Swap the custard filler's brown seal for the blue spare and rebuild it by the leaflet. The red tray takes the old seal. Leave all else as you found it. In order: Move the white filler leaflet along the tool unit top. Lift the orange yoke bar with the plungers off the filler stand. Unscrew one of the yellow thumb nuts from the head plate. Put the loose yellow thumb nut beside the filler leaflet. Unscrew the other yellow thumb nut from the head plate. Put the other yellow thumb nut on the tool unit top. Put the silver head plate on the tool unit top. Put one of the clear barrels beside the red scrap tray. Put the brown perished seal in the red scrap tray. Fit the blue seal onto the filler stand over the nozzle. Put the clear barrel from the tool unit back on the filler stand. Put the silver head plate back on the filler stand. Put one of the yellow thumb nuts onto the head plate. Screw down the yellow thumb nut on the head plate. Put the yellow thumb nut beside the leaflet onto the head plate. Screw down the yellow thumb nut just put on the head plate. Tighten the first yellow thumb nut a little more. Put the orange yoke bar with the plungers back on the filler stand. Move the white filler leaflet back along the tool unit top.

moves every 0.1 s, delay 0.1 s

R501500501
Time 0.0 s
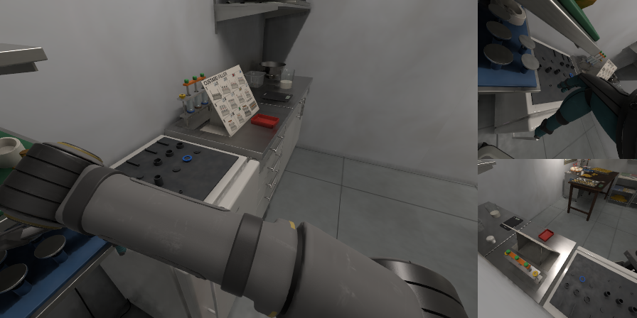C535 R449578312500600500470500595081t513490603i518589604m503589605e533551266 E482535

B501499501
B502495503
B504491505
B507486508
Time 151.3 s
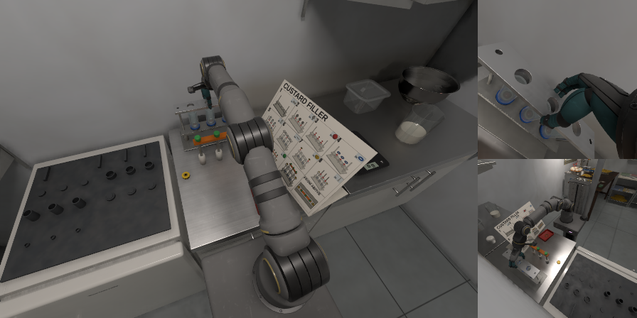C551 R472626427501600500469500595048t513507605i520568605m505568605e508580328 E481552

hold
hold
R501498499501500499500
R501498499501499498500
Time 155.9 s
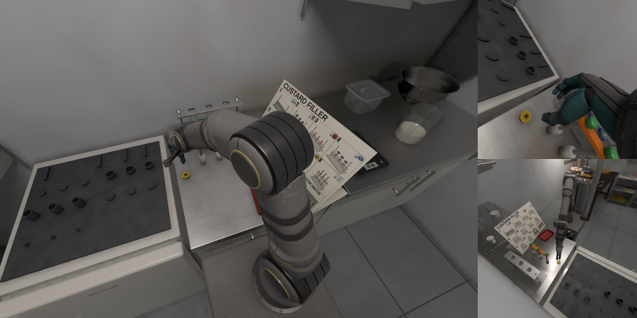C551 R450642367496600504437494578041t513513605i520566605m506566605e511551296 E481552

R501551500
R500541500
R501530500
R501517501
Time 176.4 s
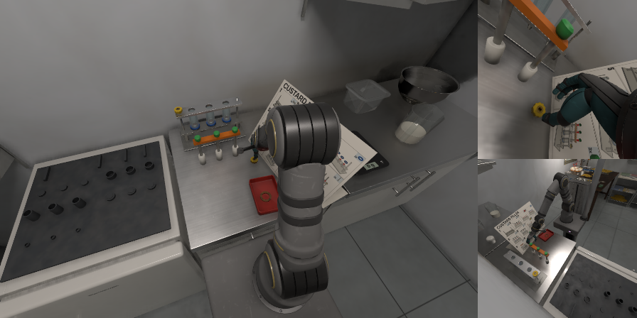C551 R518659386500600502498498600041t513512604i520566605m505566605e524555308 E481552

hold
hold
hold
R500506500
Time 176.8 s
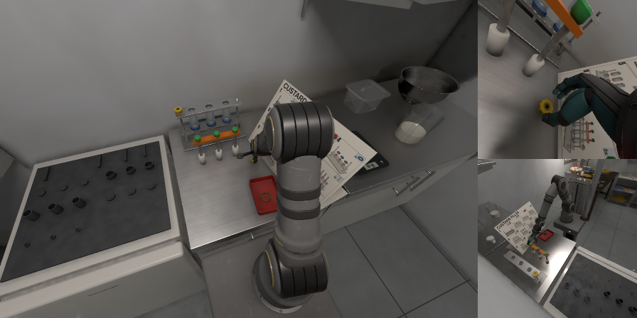C551 R518663386500600502498498600041t513512604i520566605m505566605e524556310 E481552

R500511501
R500515501
R500513501
R500509501
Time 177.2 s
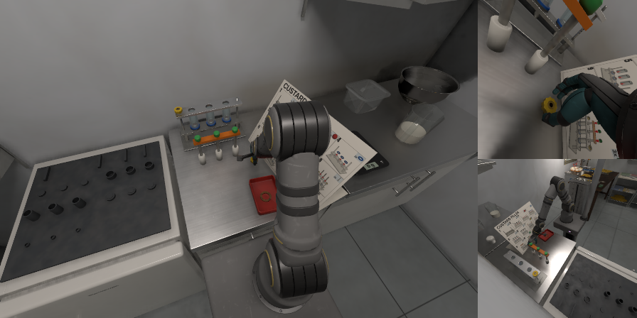C551 R518667386500600502498498600041t513512604i520566605m505566605e524558313 E481552

hold
hold
Rt500503500i500497500m500498500
Rt500505500i500495500m500495500
Rt500505500
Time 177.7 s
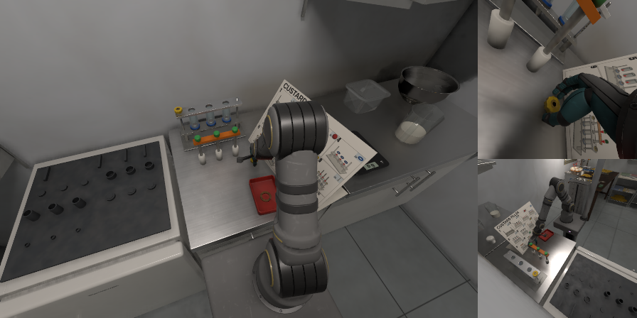C551 R518668386500600502498498600039t513513604i520565605m505565605e524558314 E481552

Rt500504500i500495500m500496500
Rt500504500i500496500m500496500
Rt500504500i500496500m500496500
Rt500504500i500496500m500496500
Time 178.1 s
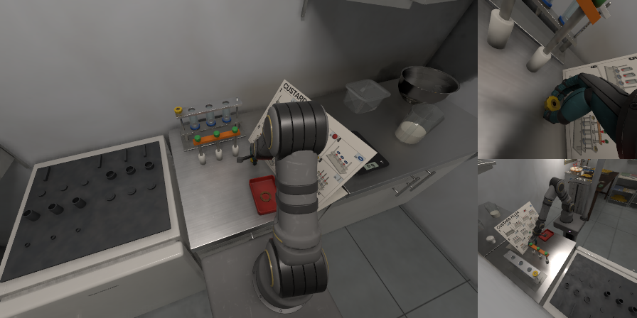C551 R518668386500600502498498600029t513518604i520559605m505560605e524558314 E481552

Rt500499500i500498500m501500500
Rt500504499m500499499
Rt501508498i499498499m500497499
Rt501509498
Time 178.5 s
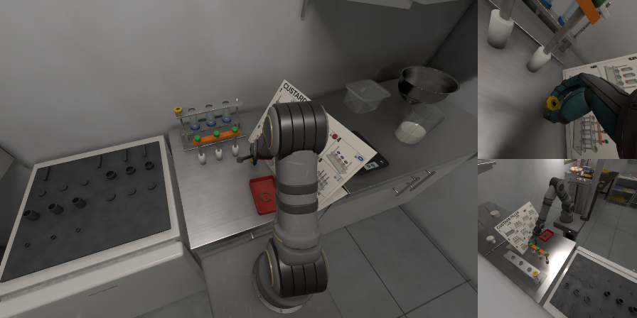C551 R518668386500600502498498600027t513519604i520558605m505559605e524558314 E481552

Ri499496499m500496499
R500499500
R500496500
R500492500t500507499
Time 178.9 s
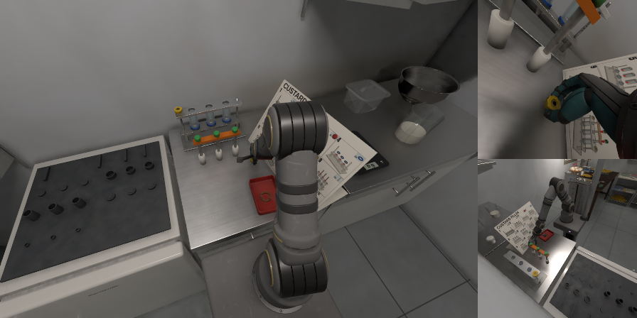C551 R518668386500600502498498600026t513520604i520558605m505559605e524558313 E481552

R500490500
R500491500
hold
R500497501
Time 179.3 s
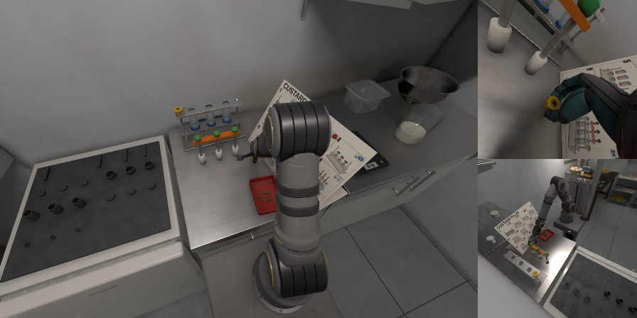C551 R518665386500600502498498600026t513520604i520558605m505559605e524557311 E481552

hold
hold
R501500500
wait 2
R498491506
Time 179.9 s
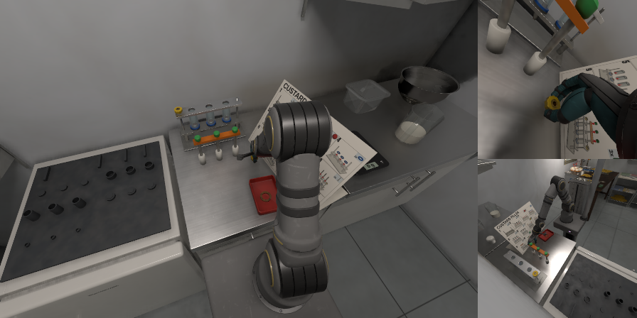C551 R518665386500600502498498600026t513520604i520558605m505559605e524557311 E481552

R495481513500499500500
R491470524500498500500
R489464532500498500500
R486458538500497501500
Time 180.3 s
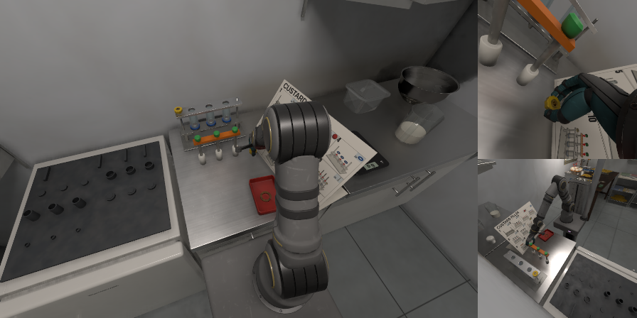C551 R516658392500600502496498600026t513520604i520558605m505559605e523556310 E481552

R485456540500497501500
R486455542501497501500
R486456542501497500500
R485456542501496500500
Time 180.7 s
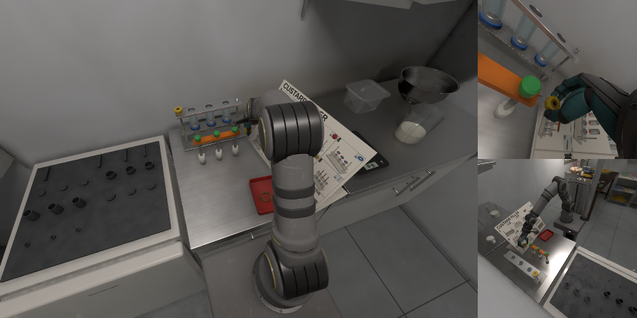C551 R511642407499600502493498600026t513520604i520558605m505559605e521557311 E481552

R484455541500496501500
R485455542501497501500
R485457542501497501500
R486467543501497501500
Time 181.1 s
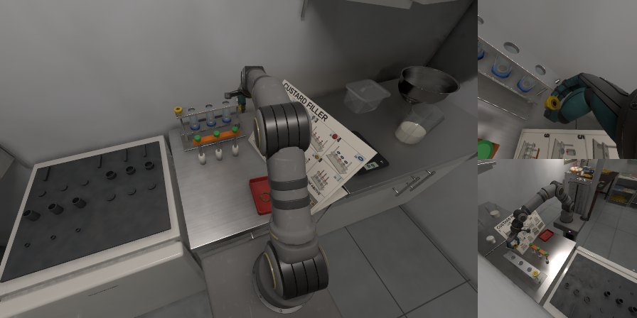C551 R506625422498600502489498599026t513520604i520558605m505559605e520562318 E481552

R486480540501497501500
R491499529
R495511516
R498511507
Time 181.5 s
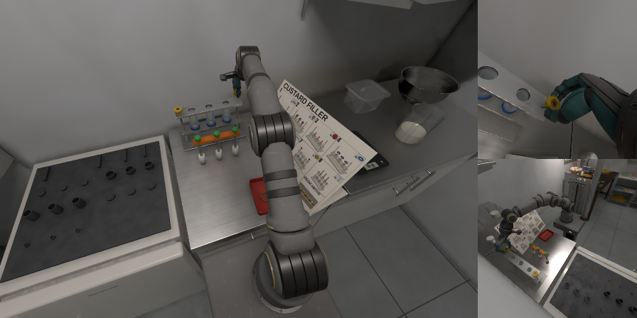C551 R501621435498600502485498599026t513520604i520558605m505559605e519578330 E481552

hold
R500501501
hold
hold
hold
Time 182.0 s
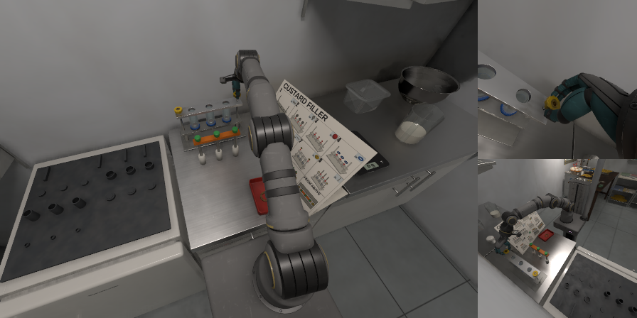C551 R501623436498600503485497599026t513520604i520558605m505559605e519579331 E481552

R500500501
R500503501
R500507501
R500509500
R500508500
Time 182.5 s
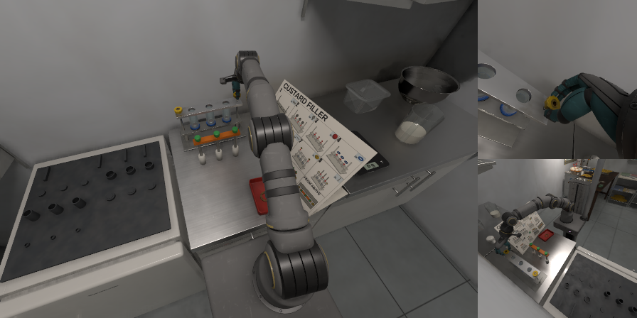C551 R501624436498600503485497599026t513520604i520558605m505559605e519579331 E481552

R500505500
hold
hold
Rt500506499i500498500m500497499
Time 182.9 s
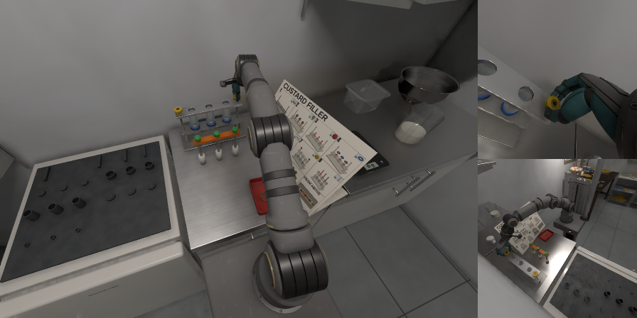C551 R501626436498600503485497599028t512519604i520559605m505560605e518579331 E481552

Rt500502500i500499500m500499500
Rt500499500i500501500m500501500
Rt500498500i500501500m500501500
Rt500498500i500502500m500502500
Rt500497500i500503500m500502500
Rt500495500i500506500m500506500
R501499500m500505500
Ri500504500
